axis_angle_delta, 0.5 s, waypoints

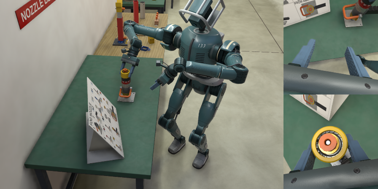R 460 -279 189, 63 8 -78, 13 -99 0, 58. L 519 4 260, 16 -63 -76, -97 -25 1, 62. Base. Camera 1524 752 1114, -62 -52 -59, -64 77 -1

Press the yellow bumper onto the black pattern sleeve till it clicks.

right position: 0.1 0.0 1.3; rotation: -0.62 -0.78 0.09 0.1; gripper: 4.8
left position: 0.0 0.0 0.1
base: 0.0 0.0 0.0
